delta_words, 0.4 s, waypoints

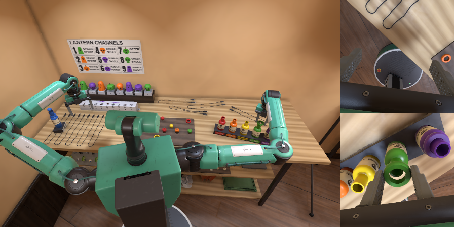R 584 844 880, 0 100 -1, 81 0 -59, 43. L -564 707 868, 0 100 0, 87 0 50, 110. Base. Camera 1010, -2 65 76, 100 2 0

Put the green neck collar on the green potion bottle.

R left 2 up 1 close 10 L right 0 B500500500
